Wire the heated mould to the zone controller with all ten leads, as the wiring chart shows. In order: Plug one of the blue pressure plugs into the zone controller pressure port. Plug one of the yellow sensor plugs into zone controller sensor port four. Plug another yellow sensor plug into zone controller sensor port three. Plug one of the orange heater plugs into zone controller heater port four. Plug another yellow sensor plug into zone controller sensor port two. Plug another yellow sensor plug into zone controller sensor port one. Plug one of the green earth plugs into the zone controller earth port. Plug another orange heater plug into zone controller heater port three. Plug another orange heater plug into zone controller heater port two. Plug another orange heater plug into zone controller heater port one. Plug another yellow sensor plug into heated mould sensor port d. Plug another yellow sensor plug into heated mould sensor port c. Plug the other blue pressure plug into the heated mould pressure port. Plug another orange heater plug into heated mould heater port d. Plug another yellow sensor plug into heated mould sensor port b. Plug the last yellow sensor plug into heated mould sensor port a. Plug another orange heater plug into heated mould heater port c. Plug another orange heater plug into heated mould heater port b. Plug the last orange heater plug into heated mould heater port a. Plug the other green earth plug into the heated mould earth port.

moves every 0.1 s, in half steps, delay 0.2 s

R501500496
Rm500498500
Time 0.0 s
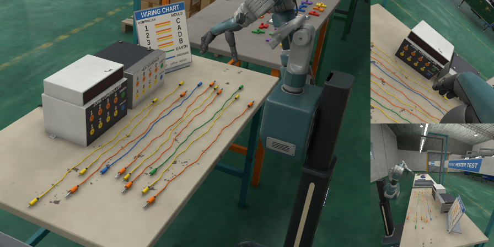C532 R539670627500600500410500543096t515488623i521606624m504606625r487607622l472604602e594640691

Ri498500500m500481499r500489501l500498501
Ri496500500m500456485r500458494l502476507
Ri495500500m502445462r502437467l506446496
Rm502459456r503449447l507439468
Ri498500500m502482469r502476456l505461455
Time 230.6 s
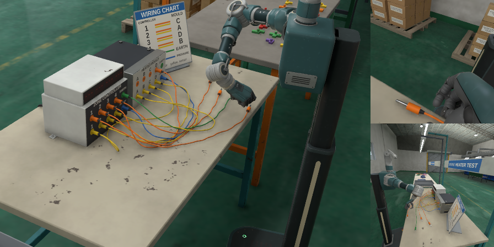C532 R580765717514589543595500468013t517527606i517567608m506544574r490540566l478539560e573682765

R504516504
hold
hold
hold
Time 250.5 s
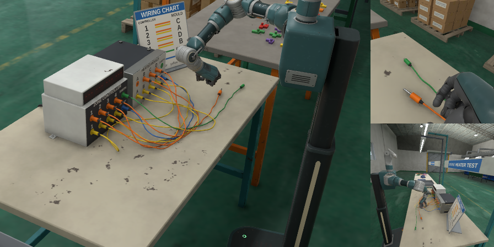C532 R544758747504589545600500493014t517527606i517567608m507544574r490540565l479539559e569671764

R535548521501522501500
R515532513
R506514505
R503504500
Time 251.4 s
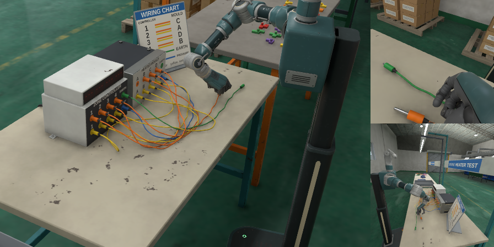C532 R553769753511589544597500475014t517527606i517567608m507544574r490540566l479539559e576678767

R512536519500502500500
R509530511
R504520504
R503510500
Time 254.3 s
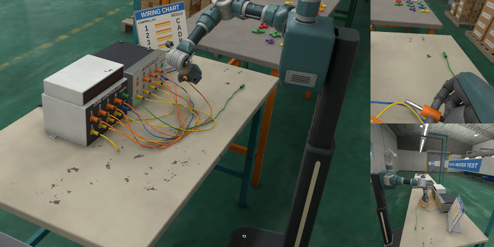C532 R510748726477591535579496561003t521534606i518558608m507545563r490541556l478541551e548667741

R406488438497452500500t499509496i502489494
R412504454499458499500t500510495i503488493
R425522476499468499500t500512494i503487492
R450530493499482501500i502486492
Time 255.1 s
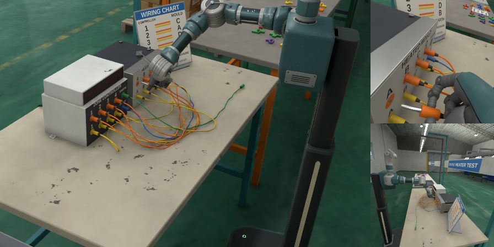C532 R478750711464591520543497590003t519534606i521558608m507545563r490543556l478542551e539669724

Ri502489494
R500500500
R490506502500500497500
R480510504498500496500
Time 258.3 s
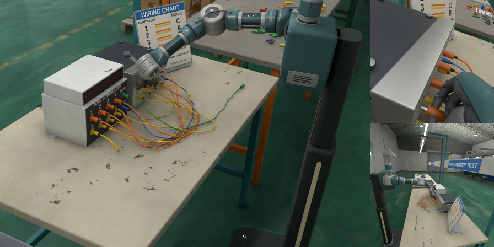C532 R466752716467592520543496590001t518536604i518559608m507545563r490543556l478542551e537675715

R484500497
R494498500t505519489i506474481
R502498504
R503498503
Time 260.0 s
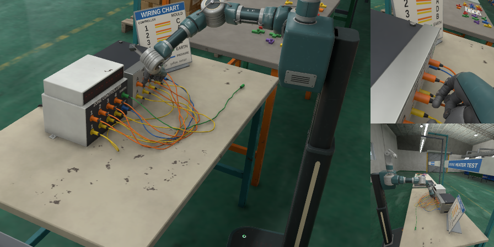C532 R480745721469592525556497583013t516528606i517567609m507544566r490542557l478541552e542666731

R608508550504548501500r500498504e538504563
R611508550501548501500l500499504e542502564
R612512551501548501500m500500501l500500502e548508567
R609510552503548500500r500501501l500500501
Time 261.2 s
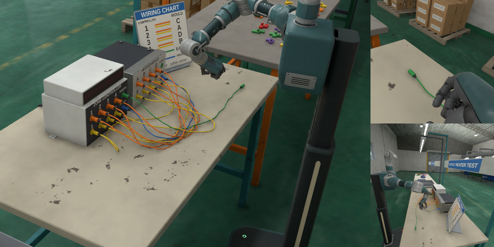C532 R550752756505590544600498492012t517528606i517567608m506543574r491540566l479539559e582670772

R596540548501546501500
R582548543503540500500
R562548539503530500500
R537540528500516500500
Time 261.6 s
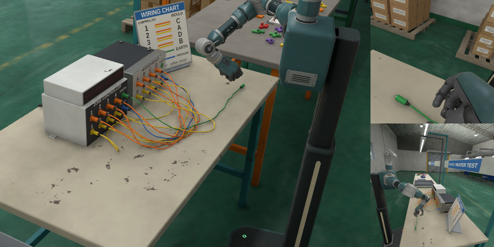C532 R572761768519589541591500458012t517528606i517567608m506543574r491541566l479539559e599671778

R519528514
R507514504
hold
hold
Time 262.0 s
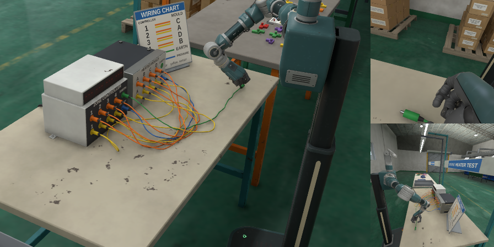C532 R579769773523589539586500449012t517528606i517567608m506543574r491541566l479539559e602673778

hold
R512510508
R522524517
R525532523
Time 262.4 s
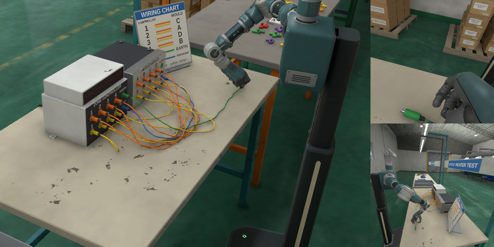C532 R580770774523589539586500450012t517528606i517567608m506543574r491541566l479539559e602673778

R522534520500498503500
R516530515
R509522505e504516498
R503510500
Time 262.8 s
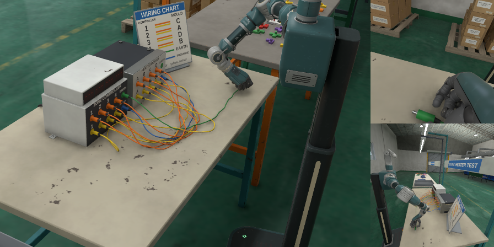C532 R584777779522589539587500450012t517528606i517567608m506543574r491541566l479539559e603676778

R501502499
hold
hold
Rt500503500i500497500
R503498500t500505500i500495500
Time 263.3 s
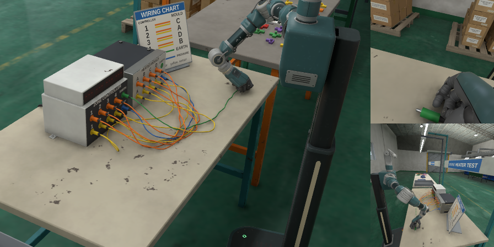C532 R584778779522589539587501450012t517528606i517567608m506543574r491541566l479539559e604677778

R503500500
R501502499i500495500
Ri500495500
R503500497t500501500i501495500
R503500497t500502500i501495500
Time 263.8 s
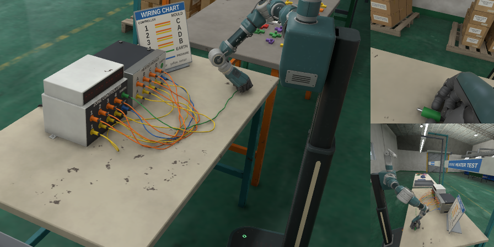C532 R584779780522589539587501450005t518533606i518561608m506543574r491541566l479539559e603677778

R501498499t500501498i500497498
R500484497t501507496i501493495m500500498r499500498l500500498
R497464497500498500500t501512493i502489492m500500497r500500497l501500497
R483436493500482503500t501507497i501493497m500500497
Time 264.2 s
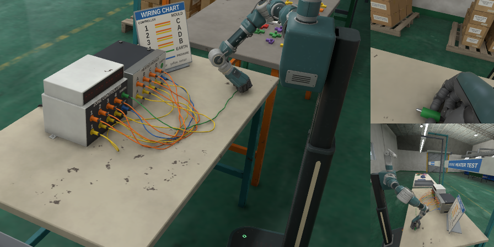C532 R584778780522589539587500450003t517533606i518558608m506543574r490541566l479539559e604677778

R467416486499464504500t501506498i501494498m500500497r500500497l501501497
R446418482498454506500i501493498m500500497r500500497
R431434479496450504500t501508497i502491496m500500497l500500498
R419450477496448504500t501510495i502490494m500500497r500500497l500500498
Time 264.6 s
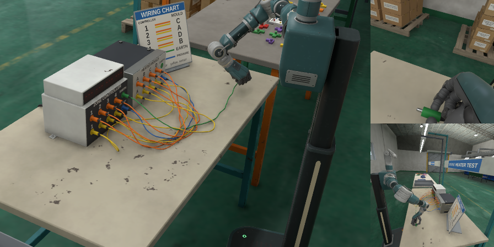C532 R579764778513590541594502466001t518534606i518558608m506544570r490540562l479540556e608671779

R414458477498448506500t501511494i502489493m500500497l500500498
R411466474498448506500t501510495i502490494m500500497r500501497l500501498e450488490
R409474473498448506500t500506498i501494497m500500497l500501498e448486489
R408480474498448506500m500501498e448490486
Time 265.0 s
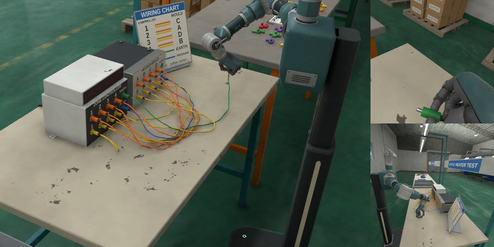C532 R560754773493591540600506504001t518534606i518557608m506544566r490540559l479540553e599669778

R408482474496450507500m500501498r499501499l500501499e454490486
R408482474496450507500t501506497m500501499r499501499l500501499e457486486
R408482474496448507500e462490485
R408482474496448504500e468490488
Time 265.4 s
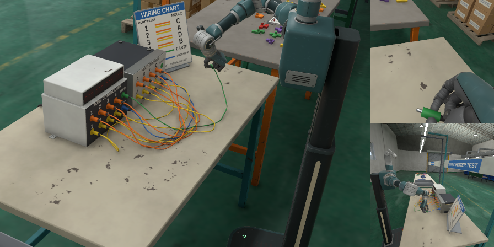C532 R539749768475592532591510541002t517534606i518557608m506545563r490542557l478542551e589666775

R408484474495448506500i501493496r500501499e469490486
R405486477496448507500i501494496e471490488
R407492482496450507500t501507496i502492495e475494489
R419508489498458506500t501509496i502491495e475500489
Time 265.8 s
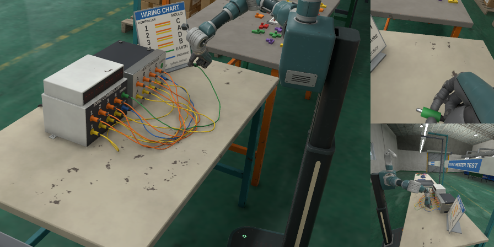C532 R518746762462591516568515572002t518534606i518557608m506545563r490542556l478542551e581664772

R432522498498466506500t501510495i502489494
R453528504497480503500t501512494i502488493
R476524506t502513493i503487492
R492512503t502514493
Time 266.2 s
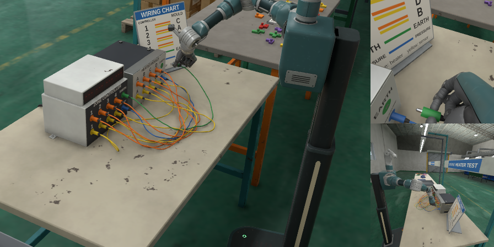C532 R501748760456590503543519588002t518534606i518557608m506545563r490543556l478542551e576665769

Rt501510495i502490494
Rt500505498i501494497
hold
R501500499
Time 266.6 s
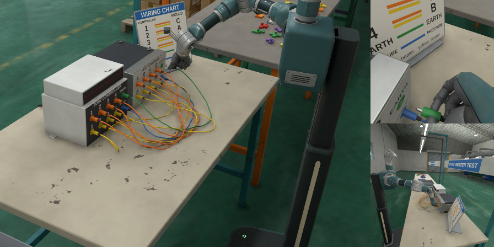C532 R499751761456590502542519588002t518534606i518557608m506545563r490543556l478542551e575666768

R493502502501502501500t501506497
R485502505
R481504507503502503500
R482504508502502504500
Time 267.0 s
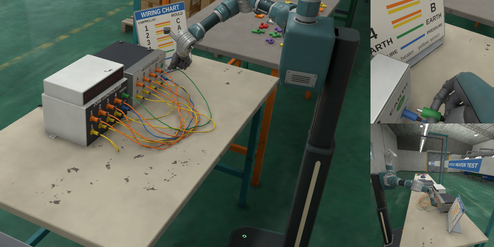C532 R497751762456590503543519588002t518534606i518557608m506545563r490543556l478542551e574666767

R486500504500502503500
R489498504
R490498502
R492498503
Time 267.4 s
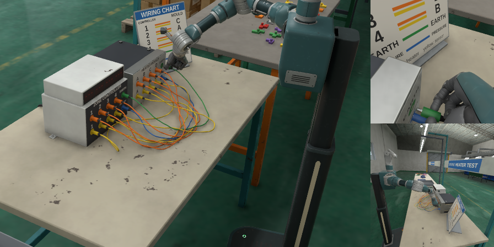C532 R494752763454589504544519588002t518534606i518557608m506545563r490543556l478542551e572667766

R496498502
hold
Rt501508496i502491495
Rt501509496i502490494
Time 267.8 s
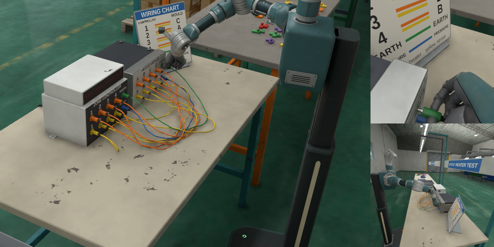C532 R492752764454589504544519588002t518534606i518558608m506545563r490543556l478542551e571667766

R499498499t502513494i503487492
R496498496t503520488i504481486
R493498496t504522486i505479485
R491496498t504523485i505478484
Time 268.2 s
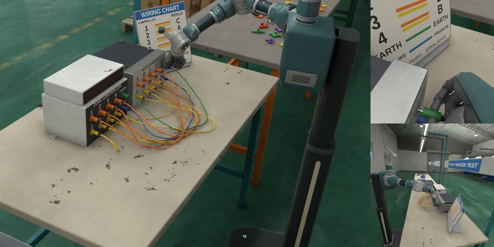C532 R492752764454589504544519588001t517535606i518557607m506545563r490543556l478542551e571668765

R491496498
R490496496
R489496498
R487496499
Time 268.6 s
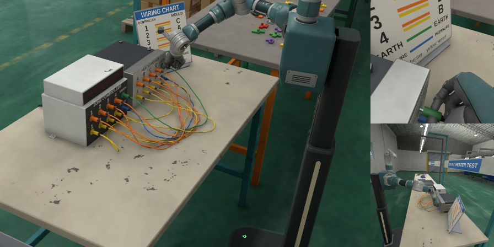C532 R491752764454589504544519588001t518536605i518557608m506545563r490543556l478542551e570668765

R486496498
R484494497
R483494498
R476496500
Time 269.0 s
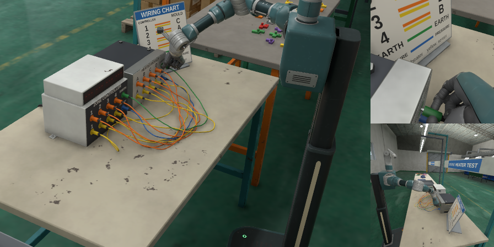C532 R491752764454589504545519587000t517536605i518558608m506545563r490543556l478542551e569668764

R470494500
hold
R476496500
R485498502
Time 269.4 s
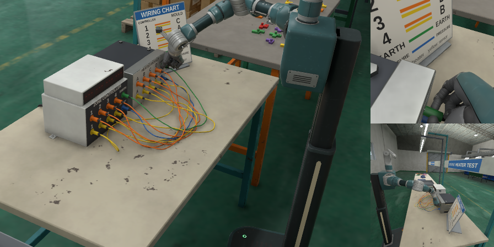C532 R489752765455589504545519587000t515537604i518558608m506545563r490543556l478542551e568668763

R493498505
R496498504
hold
hold
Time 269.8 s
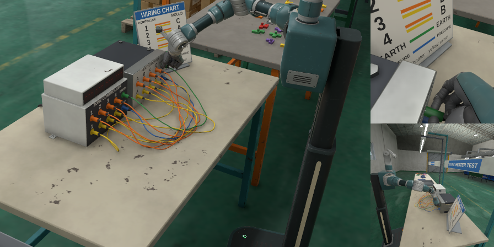C532 R490752765454589504544519588000t516536605i518558608m506545563r490543556l478542551e569668764

R496498499t504517490i504481488
R501498496t501506497i501493497
R504498496t500499500i500500501
R504496496t500499500i500501500
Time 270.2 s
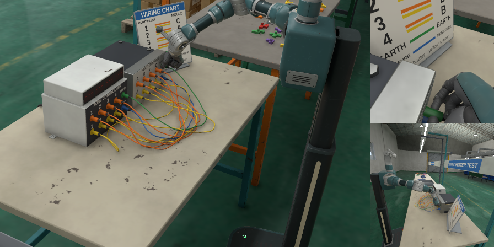C532 R490752765454589504544519588001t516536605i518558608m506545563r490543556l478542551e570668765

R511476494t500498500i500501500
R522452487t500497500i500501499
R547428475501500499500t500494501i500505499m500500502r500499501l500499501
R571418462t500489501i499511499m500499506r500497503
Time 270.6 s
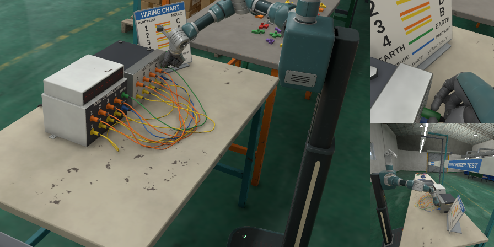C532 R492747764454589504544519588004t516534605i518560608m506545563r490543556l478542551e572665767

R582422447503500500500t500486503i498515500r500498506l501498505e544460523
R580434434504498498500t498484507i497517505m500500506l500499503
R553448413504498496500t498486509i498514509m500500506r500500503l501499506
R523460395504500496500r500500502
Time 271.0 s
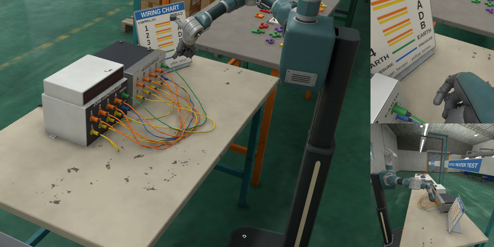C532 R508731754455589505544517588026t515519609i516576609m506544569r490540561l478540555e582657772

R494472383504500496500r500500502l501499504
R476482380m500500501r500500502e408490435
R467486380503498497500t501500500m500500501r500500502e406482422
R466484382504498498500r500500502e408472408
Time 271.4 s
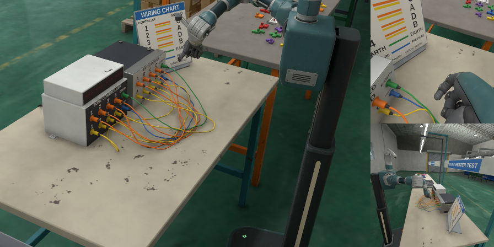C532 R508725730457590507544514589040t514509615i515584617m506544574r490540564l479539559e567655762

R466484382503500497500r500500502e416460399
R465486383503500497500e426468394
R465486383503498497500e435470386
R466488387503498497500e447478388
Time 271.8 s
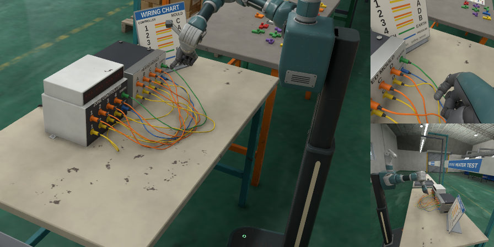C532 R500722705459591509544511589039t515510615i515584617m506544574r490540566l479539559e549648741

R475490414
R485494447
R494496479500500500500
R500498494
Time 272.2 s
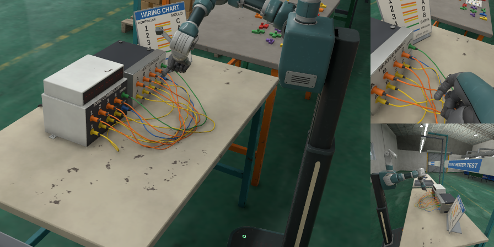C532 R495720686460591510543509590039t515510615i515584617m506544574r490540566l479539559e541645723

hold
hold
hold
hold
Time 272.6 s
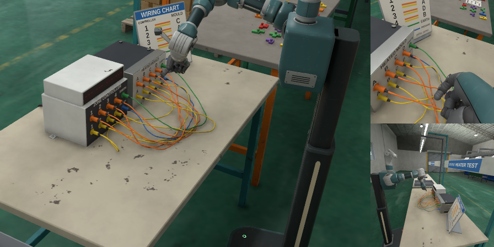C532 R495720686460591510543509590039t515510615i515584617m506544574r490540566l479539559e540645722

hold
hold
hold
hold
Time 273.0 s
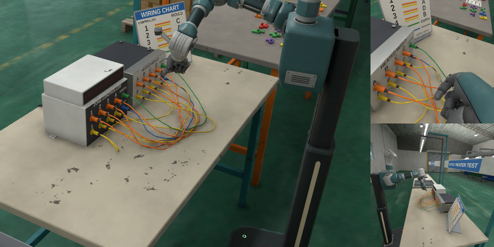C532 R494720686460591510543509590039t515510615i515584617m506544574r490540566l479539559e540645722

hold
hold
hold
hold
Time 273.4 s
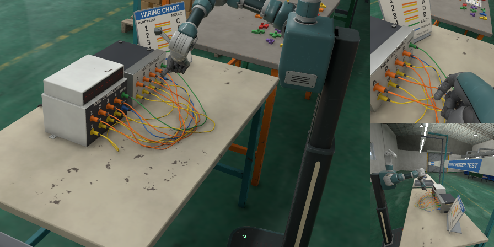C532 R494720686460591510543509590039t515510615i515584617m506544574r490540566l479539559e540645722

done
